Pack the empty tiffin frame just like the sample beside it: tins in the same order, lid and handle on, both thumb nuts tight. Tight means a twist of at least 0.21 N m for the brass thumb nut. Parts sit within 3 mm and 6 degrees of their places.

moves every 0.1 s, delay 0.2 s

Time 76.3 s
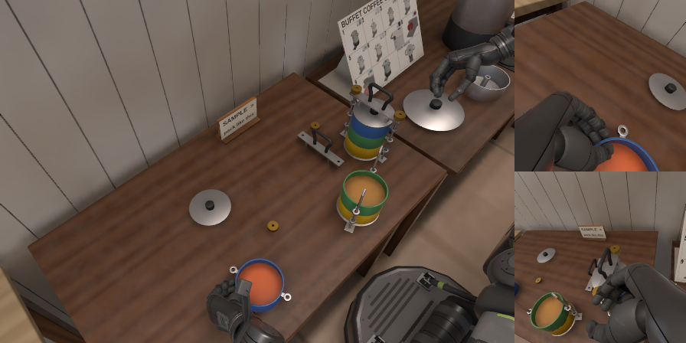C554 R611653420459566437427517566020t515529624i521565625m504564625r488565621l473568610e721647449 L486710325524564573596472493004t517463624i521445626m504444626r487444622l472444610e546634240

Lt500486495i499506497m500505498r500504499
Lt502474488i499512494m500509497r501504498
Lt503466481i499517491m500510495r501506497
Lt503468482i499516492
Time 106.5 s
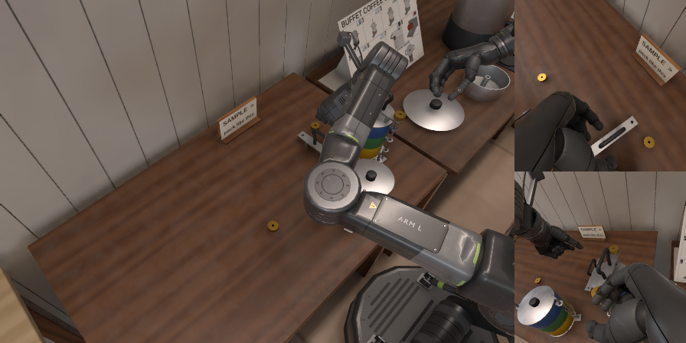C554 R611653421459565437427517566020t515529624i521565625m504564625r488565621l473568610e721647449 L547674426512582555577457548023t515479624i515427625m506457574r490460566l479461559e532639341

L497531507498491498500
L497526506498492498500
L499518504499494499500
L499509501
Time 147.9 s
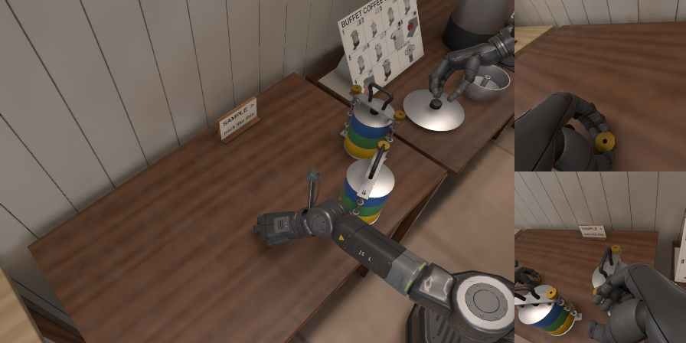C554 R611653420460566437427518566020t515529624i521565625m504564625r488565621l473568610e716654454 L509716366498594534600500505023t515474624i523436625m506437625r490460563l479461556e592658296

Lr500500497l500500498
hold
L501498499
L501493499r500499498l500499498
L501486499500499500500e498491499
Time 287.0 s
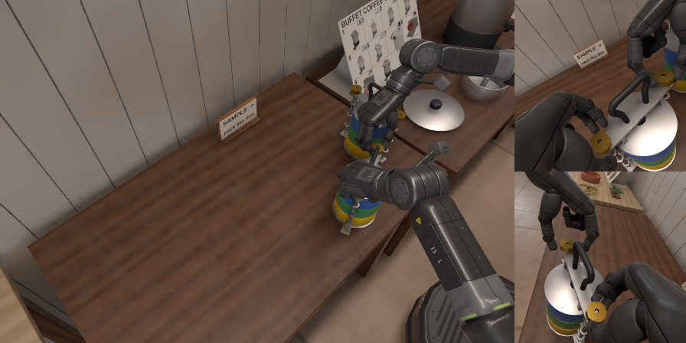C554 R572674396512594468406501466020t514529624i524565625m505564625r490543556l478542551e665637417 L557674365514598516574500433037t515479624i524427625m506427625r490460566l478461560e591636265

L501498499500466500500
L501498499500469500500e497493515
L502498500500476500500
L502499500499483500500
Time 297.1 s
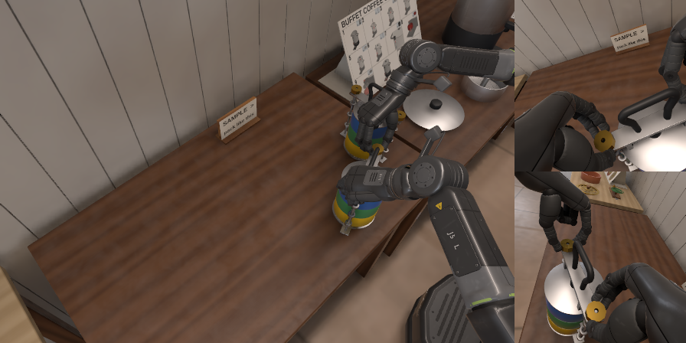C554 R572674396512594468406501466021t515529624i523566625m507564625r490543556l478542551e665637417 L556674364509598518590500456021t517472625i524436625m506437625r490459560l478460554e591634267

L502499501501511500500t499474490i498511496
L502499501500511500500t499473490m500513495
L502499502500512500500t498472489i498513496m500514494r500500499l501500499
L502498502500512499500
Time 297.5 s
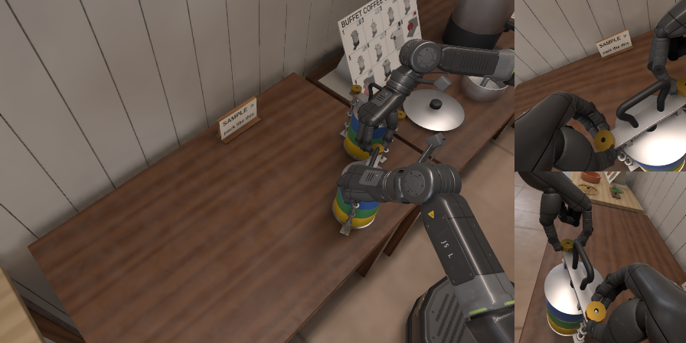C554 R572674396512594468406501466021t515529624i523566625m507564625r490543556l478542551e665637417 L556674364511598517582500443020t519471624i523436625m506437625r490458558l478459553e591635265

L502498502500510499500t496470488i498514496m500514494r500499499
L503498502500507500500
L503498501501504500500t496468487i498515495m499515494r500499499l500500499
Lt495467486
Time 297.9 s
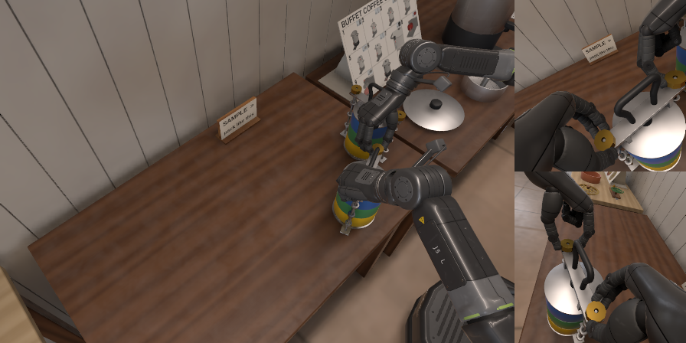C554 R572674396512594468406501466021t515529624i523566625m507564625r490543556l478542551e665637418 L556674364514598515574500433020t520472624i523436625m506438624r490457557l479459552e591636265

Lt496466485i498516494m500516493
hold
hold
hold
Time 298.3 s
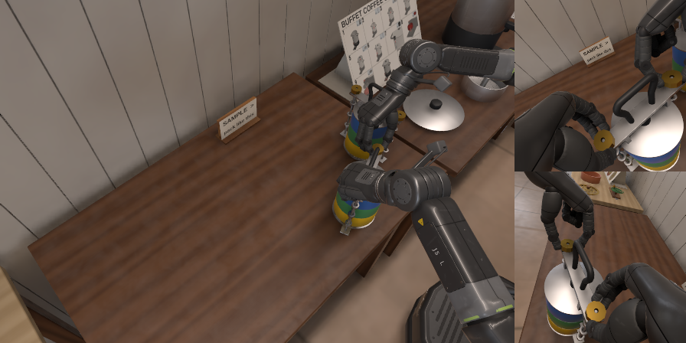C554 R572674396512594468406501466021t515529624i523566625m507564625r490543556l478542551e665637417 L556674364514598516573501432019t518471624i524436625m506438625r490457557l478459551e592636265

Lt496466485r500500499l500499499
Lt497480493i499508497m500509496
Lt500498500i500501500m500501500r500500501l500500501
Lt500501500i500499500m500499500r500500501l500501501
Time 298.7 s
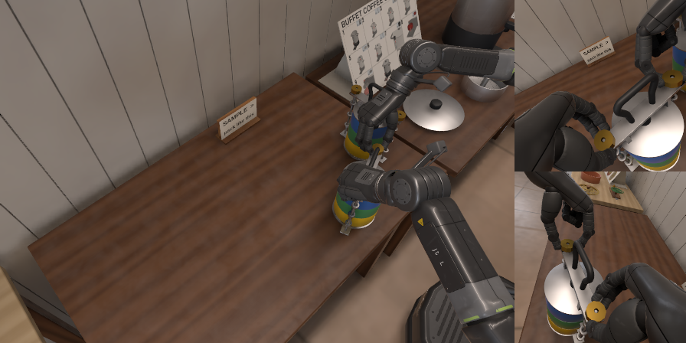C554 R572674396512594468406501466021t515529624i523566625m507564625r490543556l478542551e665637417 L556674364514598516574501432020t518471624i524436625m506438625r490457556l478458551e592636265

Lt500501500i500499500m500498500
Lt499501500i500498500m500498500
Lt500502500i500498500m500497500
Lt498508499i500492500m500492500r500501502l501501502
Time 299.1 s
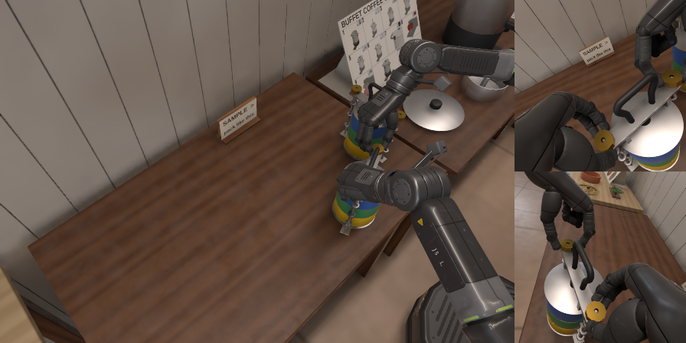C554 R572674396512594468406501466021t515529624i523566625m507564625r490543556l478542551e665637417 L556674364514598516573500432024t519474625i524434625m506435625r490457557l478459552e592636265

Lt498507499i499494500m500491500r500500504l501501504
Lt497504500m500494500r500502505l500501503
L501499500r500500504l501502503
Lm500501500l501502503
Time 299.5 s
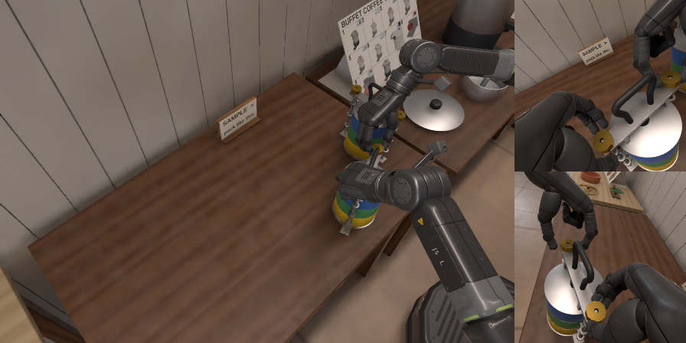C554 R572674396512594468406501466021t515529624i523566625m507564625r490543556l478542551e665637417 L556674364514598516573500432039t517480624i524428625m506426625r490458561l478460555e592636265

Lr500500502
L502498500499496500500
L502498500499488500500r500500502l500499501
L503499500500478500500r500501502e499494505
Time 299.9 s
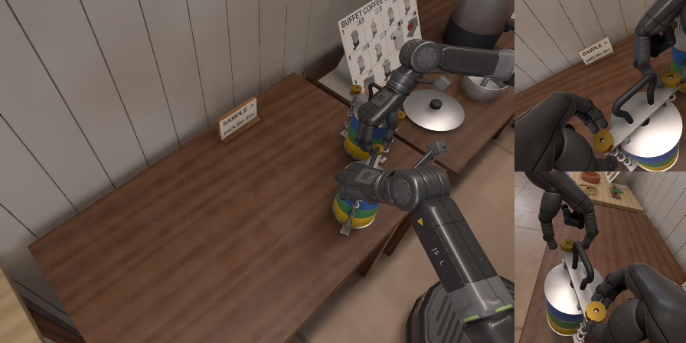C554 R572674396512594468406501466021t515529624i523566625m507564625r490543556l478542551e665637417 L556674364514598516574500433038t515480625i523428625m506427625r490459564l479462558e591636265

L503499499500467500500l500499501
L503499499499463500500
L502498500499468500500l500500501
L501499500500479500500
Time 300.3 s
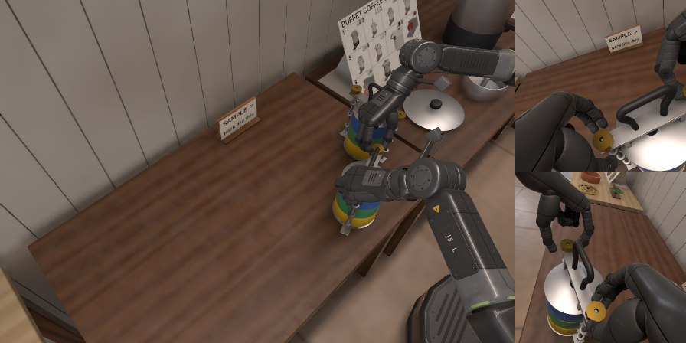C554 R572674396512594468406501466021t515529624i523566625m507564625r490543556l478542551e665637417 L557674364507598520595499469038t515480625i523428625m506427625r490460566l479461559e591633268

L501499500
hold
L502498500499500501500
hold
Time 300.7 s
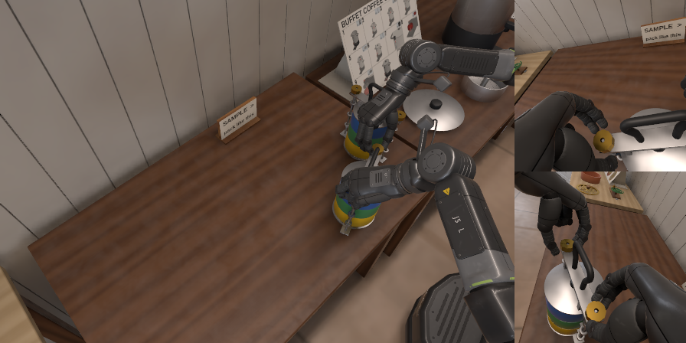C554 R572674396512594468406501466021t515529624i523566625m507564625r490543556l478542551e665637417 L556674364504598521599499487038t515480625i523428625m506427625r490460566l479461560e590633272

L502499501500500500500
hold
hold
Lt500497500i500501500m500502500
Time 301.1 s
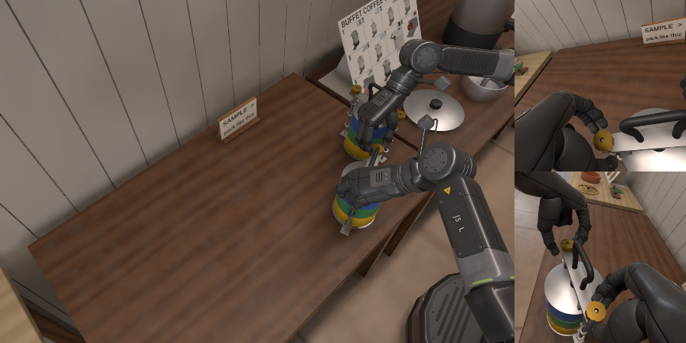C554 R572674396512594468406501466021t515529624i523566625m507564625r490543556l478542551e665637417 L556674364503598520599499487038t515480625i523428625m506427625r490460566l479461560e590633272

Lt500494500i500504500m500504500
Lm500504500
Lt500495500i500504500m500504500
Lt500495500i500504500m500504500
Lt500495500i500504500m500504500
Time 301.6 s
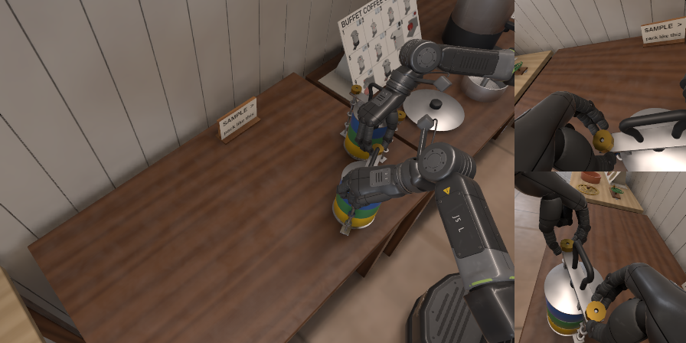C554 R572674396512594468406501466021t515529624i523566625m507564625r490543556l478542551e665637417 L556674364503598520599499487028t515474625i523432625m506431625r490460566l479461560e590633272

Lt499500500i500504500m501500500
Li500504500
Lt500487496i500504498m500505498r500500499l500500499
Lt502473491i499510497m499512496r500500497l500500498
Lt503470489i498512496m499513495l501500497
Lt503474491i498510497m500512496r500500497l501499497
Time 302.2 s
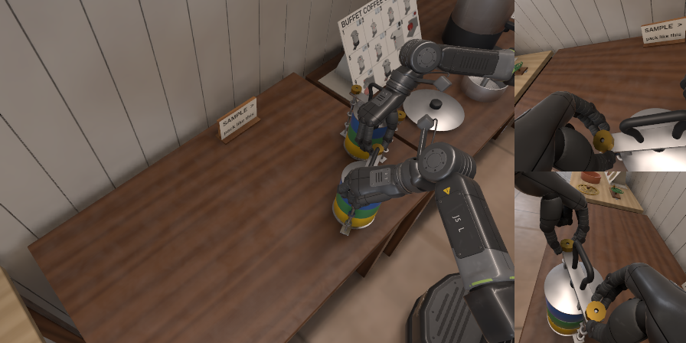C554 R572674396512594468406501466021t515529624i523566625m507564625r490543556l478542551e665637417 L556674364503598521599499487023t515472624i524435625m506433625r490460565l479461559e590633272

Lm500512496r500500497
Lt502475491l501499498
Lr499500497l500500498
hold
Lr500500497l500500498
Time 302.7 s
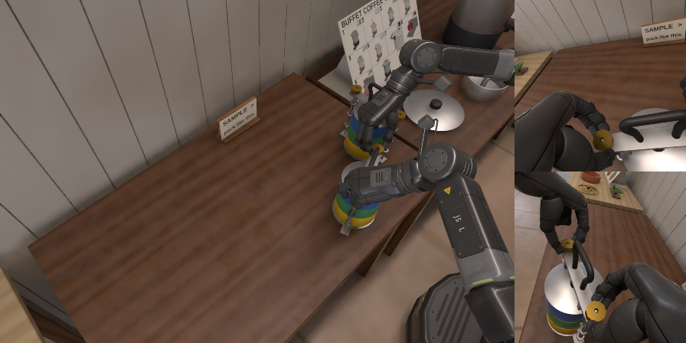C554 R572674396512594468406501466021t515529624i523566625m507564625r490543556l478542551e665637417 L556674364503598520599500487021t516471624i523436625m506434625r490460560l479460554e590633272

Rt502523492i499489496 L501499500500502500500
L501499500500504500500r500499498l500499498
L501499500500507500500e501498496
L501499500500509500500t502473490i499511496m499512495
L501499500500511500500t502470488i498513496m499514495r500499499l500499499
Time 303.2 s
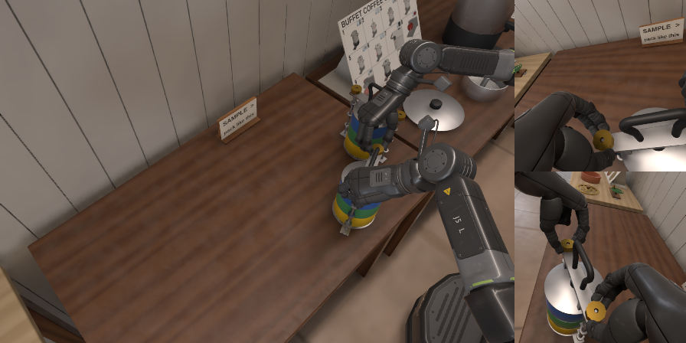C554 R572674396512594468406501466020t515529624i524566625m507564625r490543556l478542551e665637417 L556674364503598520599500483021t516471624i523436625m506434625r490459558l479460552e590633271

L501499500501511499500t501467486i498515495m500515494
L501499500501511499500t501466485i498516494r500499499
L502499501500511500500t500466485r499499499
L502499501500511500500t499466485
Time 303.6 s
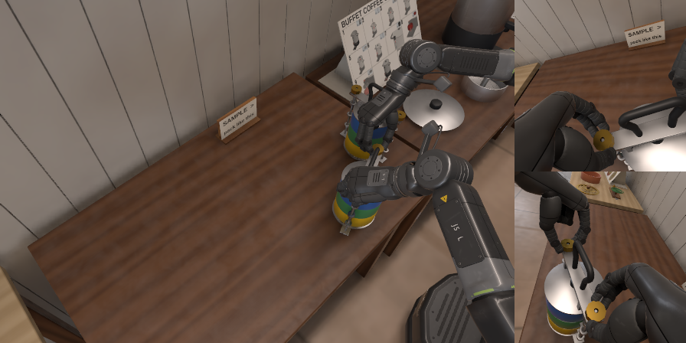C554 R572674396512594468406501466020t515529624i524566625m507564625r490543556l478542551e665637417 L556674364506598520595500469021t519471624i523435625m505435624r490458557l478458551e591633268

L501499501500511500500
L501499500501511500500
L502499500501511500500t497466485r500499500
L502498500500509499500
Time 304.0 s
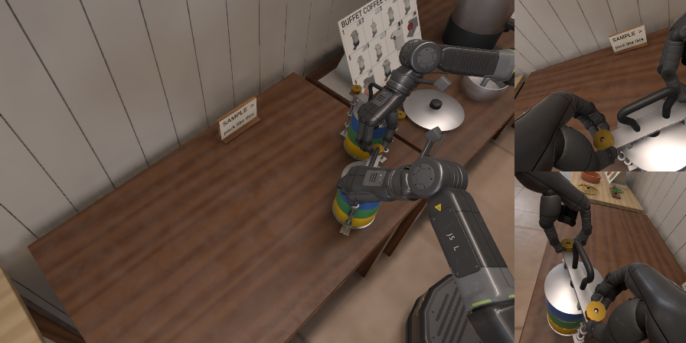C554 R572674396512594468406501466020t515529624i524566625m507564625r490543556l478542551e665637417 L556674364509598518589501455020t520470624i524436625m506436624r489458556l478458551e591634266

L502498500500507499500
L501498500500504500500t495467485
hold
hold
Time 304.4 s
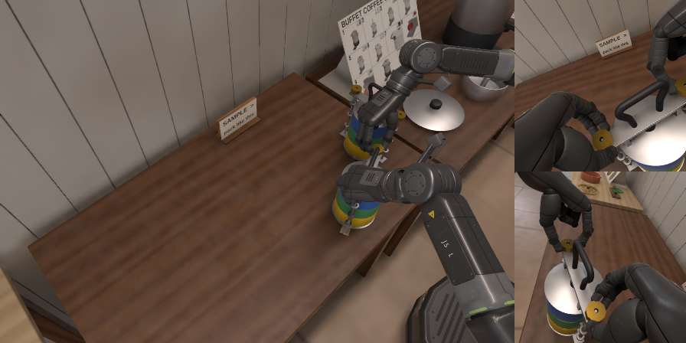C554 R572674396512594468406501466021t515529624i524566625m507564625r490543556l478542551e665637417 L556674364511598518584500445019t520470624i525436625m506436624r490457556l478458551e592635265

hold
Lt497474490i497513496m500510497
Lt497489497i499505499m500504499
Lt500501500i500499500m500499500
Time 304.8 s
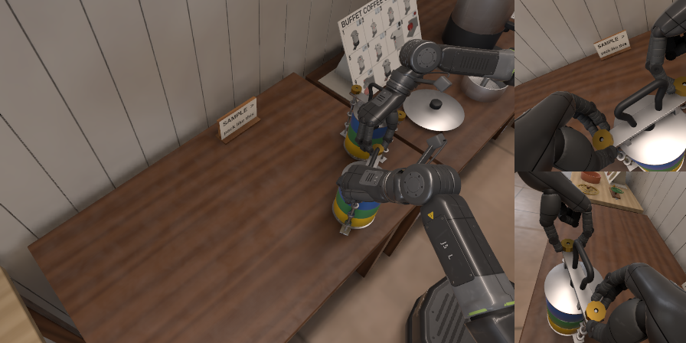C554 R572674396512594468406501466020t515530624i524566625m507564625r490543556l478542551e665637417 L556674364511598518583501445019t520470624i525436625m506436624r490457556l478458551e592635265

Lt500501500
L502499500t500501500i500499500m500498500
Lt499501500i500498500m500498500
Lt499505500i500495500m500495500r500501501l500500501
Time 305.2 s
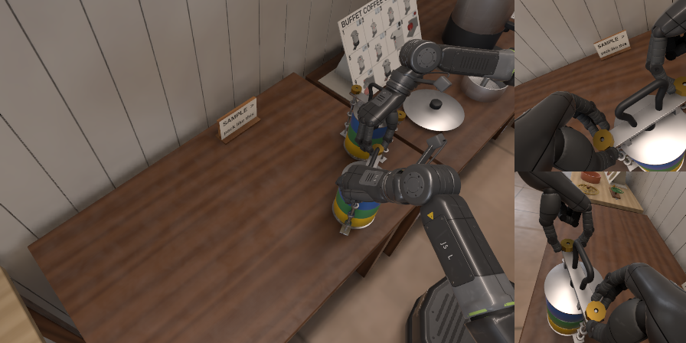C554 R572674396512594468406501466020t515529624i524566625m507564625r490543556l478542551e665637417 L556674364511598518583501445024t521472625i525433625m506434624r490457556l478458551e592635265

Lt496509500i499492500m500491501r500502503l501502503
Lt496507500i499495500m501494501r501503504l501502505
Lt496503500i499498500m501498501r500501506l500501503
Lr500501505l500500502
Lm500501500r500501503l500500502
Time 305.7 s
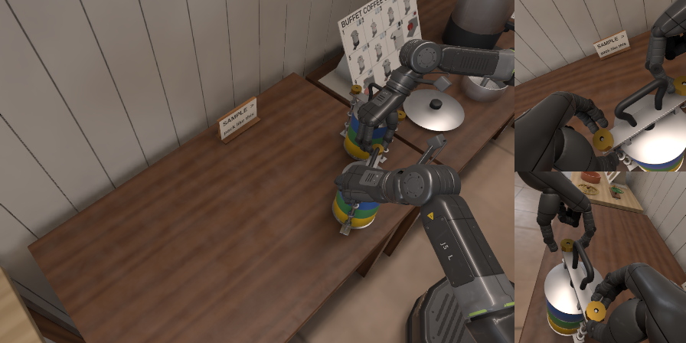C554 R572674396512594468406501466020t515530624i524566625m507564625r490543556l478542551e665637417 L556674364511598518583500445039t517480625i524426625m506426625r490460560l479460555e592635265

Rt503523492i498489497m499492498 Lr500500502
L501498501500495500500r500500502
L501498500500488500500l500500502
L502498500500479500500r500500502e498494510
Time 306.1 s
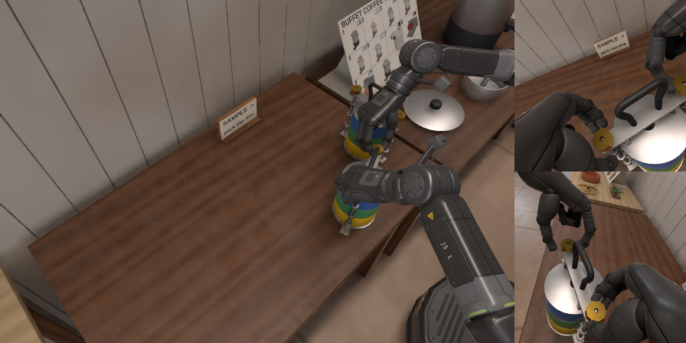C554 R572674396512594468406501466021t515530624i524566625m506564625r490543556l478542551e665637417 L556674364511598518584500445038t516480625i524427625m506427625r490460564l478460557e591635265

L502499500500472500500
L502498501500474500500l501500501
L502499500499481500500
L502499500499489500500
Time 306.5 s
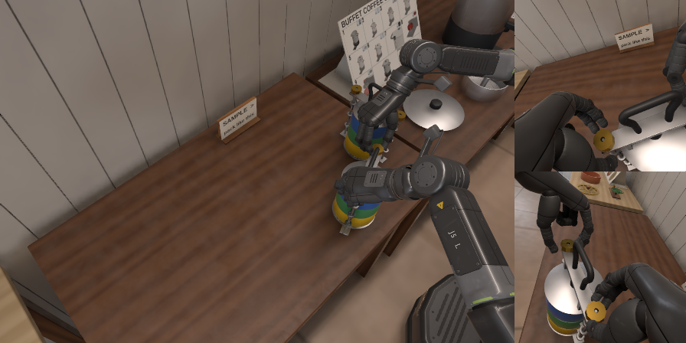C554 R572674396512594468406501466020t515530624i524566625m506564625r490543556l478542551e665637417 L556674364505598521596500474038t516480625i524427625m506427625r490460566l478460559e591633270

hold
hold
L501498500500500500500
hold
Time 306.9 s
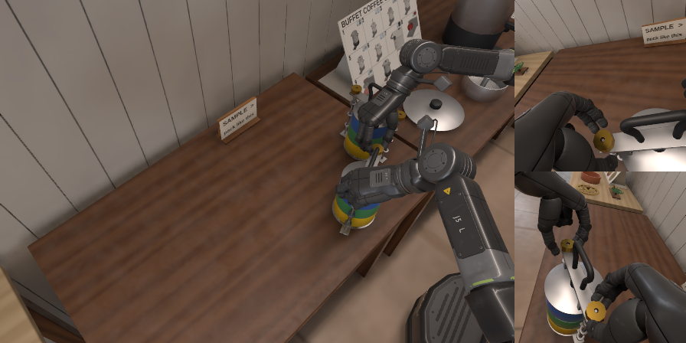C554 R572674396512594468406501466020t515530624i524566625m506564625r490543556l478542551e665637417 L556674364503598521599500487038t516480625i524427625m506427625r490460566l479460559e590633272

Lt499497500i500502500m500502500
L502499501t499494500i500504500m500505500
Li500504500
Lt500495500i500504500m500505500
L501499500t500495500i500504500m500505500
Lt500495500i500504500m500505500
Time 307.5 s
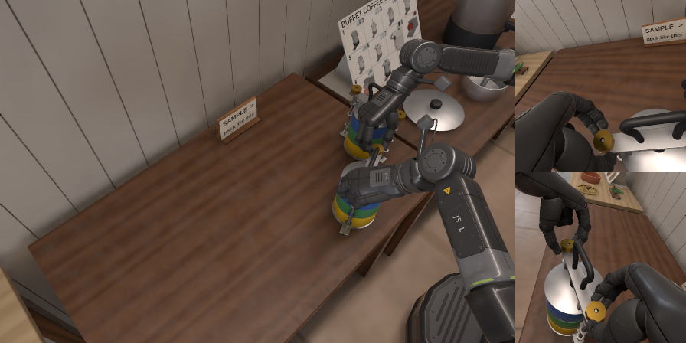C554 R572674396512594468406501466020t515530624i524566625m506564625r490543556l478542551e665637417 L556674364503598521599500487028t515474625i524431625m506432625r490460566l479460559e590633272

Lt500500499i500504500m500500499
Lt500500499i500504500m500499499
Lt500497499i500499500m500501500
Lt501485497i499504499m500507499r500500498l500500499
Lt502476493i499508497m499511496r500500497l500500497
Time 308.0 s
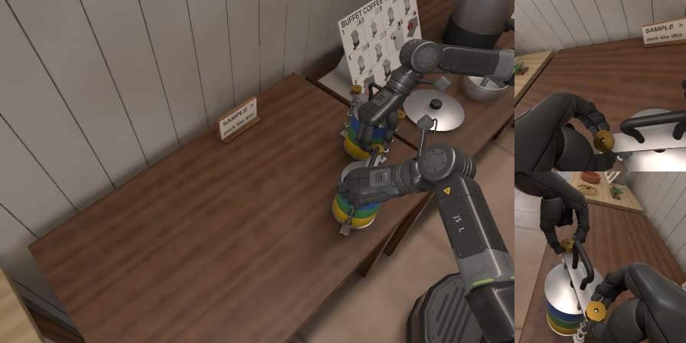C554 R572674396512594468406501466020t515530624i524566625m506564625r490543556l478542551e665637417 L556674364503598521599500487025t515474624i524435626m506433625r490460566l479460559e590633272

Lt502474492i499511497m499512495
Lt502474491i498511497m499513495r500500497
Lt503471489i498512496m499515494r500500497l501499498
Lt504469487i498513495m500516493l501499498
Lt504466486i498515495m500517493r500500497l501499498
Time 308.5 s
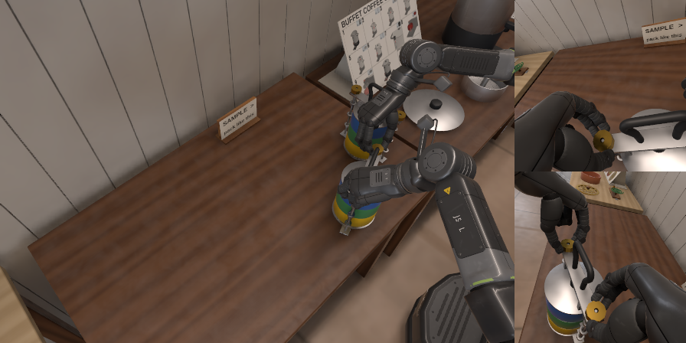C554 R572674396512594468406501466020t515530624i524566625m506564625r490543556l478542551e665637417 L556674364503598521599500487021t515471624i524436625m506434625r490460563l479460556e590633272

Lt504465485m500518492r500500497l500500498
Lm499518492l500500498
Li497515494r500499497l500500498
L501499500500502500500
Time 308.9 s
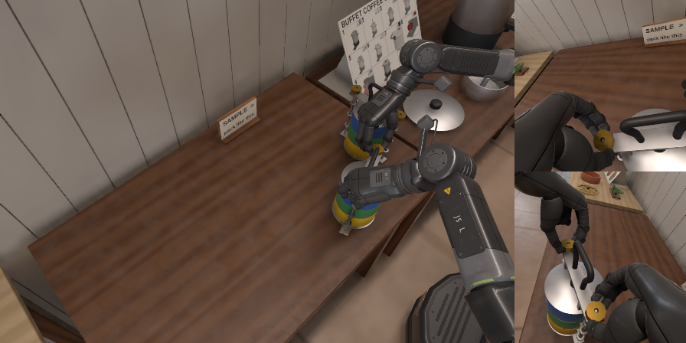C554 R572674396512594468406501466020t515530624i524566625m506564625r490543556l478542551e665637417 L556674364503598521599500487021t515471624i524436625m507434625r490460559l479459553e590633272

L501499500500505500500
L501499500500507499500t503472489i498512496m499515494r499499499l500499499
L501499500500509499500t502475491i499510497m499513495
L501499500501510500500m500513495r500499499
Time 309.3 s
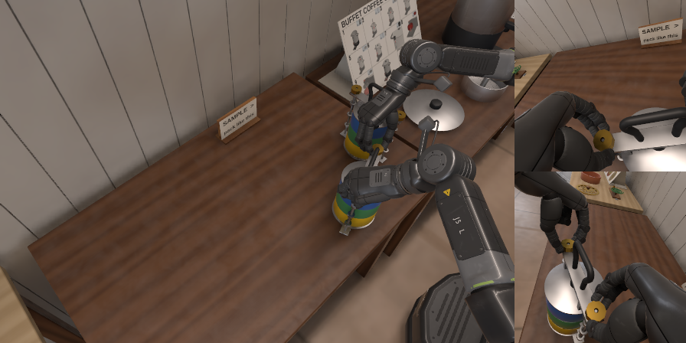C554 R572674396512594468406501466020t515530624i524566625m506564625r490543556l478542551e665637417 L556674364504598520598500482021t516471624i523436625m506435625r490459557l479459552e590633271

L501499500501511500500t500475491r500498499e502498492
L501499501500511500500t500472489i498512496m500514494
L502499501500511500500t499468487i498514495m500515494
L502499501500511500500t499465485i498516494m500516493
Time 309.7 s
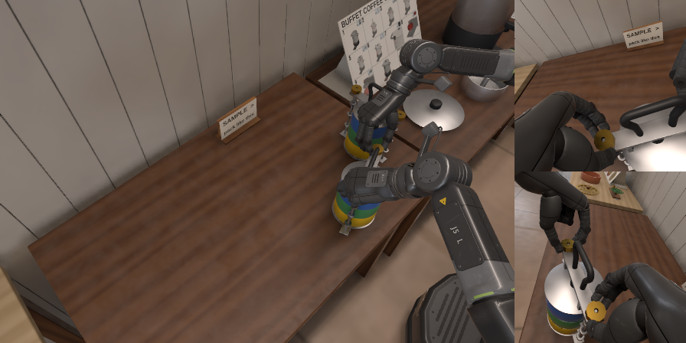C554 R572674396512594468406501466020t515530624i524566625m506564625r490543556l478542551e665637417 L556674364506598520594500467020t518471625i524436625m506436624r490457556l478458551e591632268

L502499501500511499500
L502498501500512499500t497466485
L502498500501511500500t496466485m499515494
L502498500501509500500
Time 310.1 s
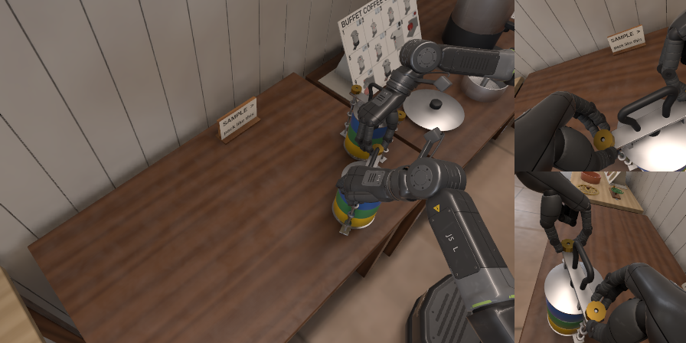C554 R572674396512594468406501466020t515530624i524566625m506564625r490543556l478542551e665637417 L556674364510598518588500453019t520471624i524436625m507437624r490457556l478458551e591633266

L502498500500507500500
L502498501500505500500
Lt494466485
hold
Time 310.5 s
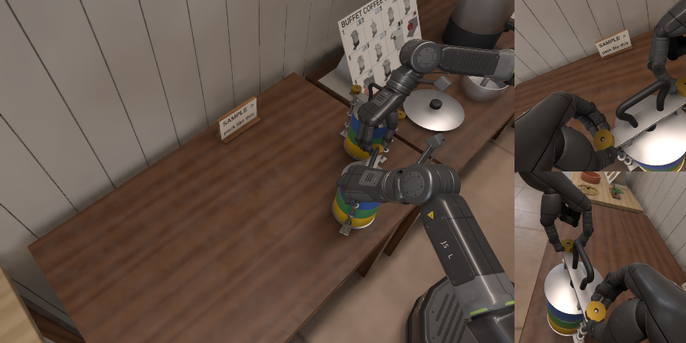C554 R572674396512594468406501466020t515530624i524566625m506564625r490543556l478542551e665637417 L556674364511598518583500445019t520470624i524436625m506437624r490457556l478458551e592634265

hold
Lt496481494i498509498m500509497
Lt500498500i500501500m500501500
Lt501501500i500499500m500499500
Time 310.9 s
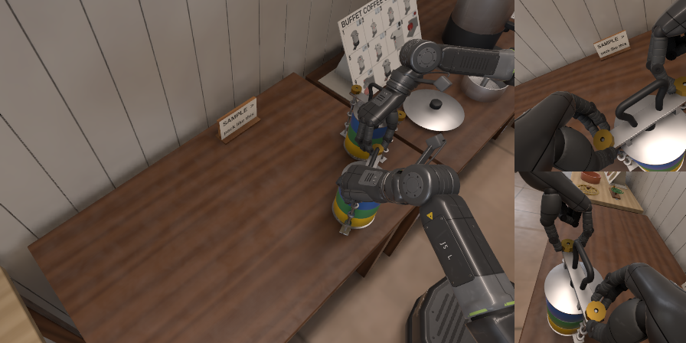C554 R572674396512594468406501466020t515530624i524566625m506564625r490543556l478542551e665637417 L556674364511598518583500445021t519471625i524435625m506436625r490457556l478458551e592634265

Lt500501500i500499500m500499500
Lt500501499i500498499m500498499
Rt503522493m500491497 Lt500502500i500498500m500498500
Lt498508500i500492500m500492500r500501502l500501501
Lt497507500m500492501r500502506l500501503
Li500496500m500495500r500501505l500501503
Lt497501499r500501503l501502506
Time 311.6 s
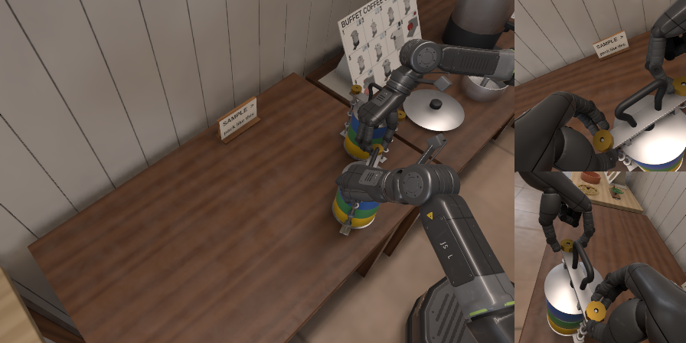C554 R572674396512594468406501466020t515530624i524566625m506564625r490543556l478542551e665637417 L556674364512598518583500444033t519477625i524429625m506429625r490458557l478459552e592634265

Lt498500500i499501500m500501500r500500502l500501503
Lr500500502l500500503
L501499500500496500500r500500502l500500502
L501498500500488500500r500500502
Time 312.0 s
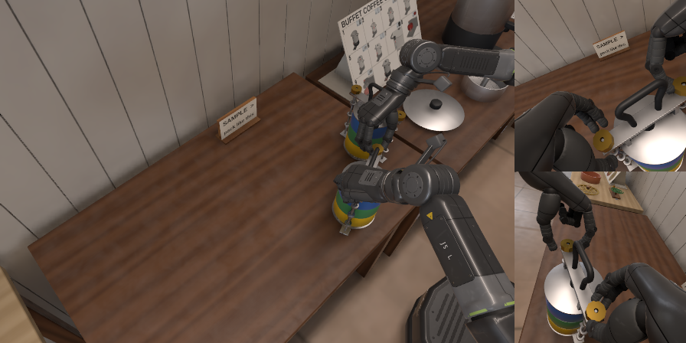C554 R572674396512594468406501466020t515530624i524566625m506564625r490543556l478542551e665637417 L556674364512598518583500444038t516480624i524427625m506427625r490459562l478461557e592634265

L502498500500481500500r500500502
L503498500499479500500r500500502l501500501
L502499500499483500500
L502498501500491501500r500501501
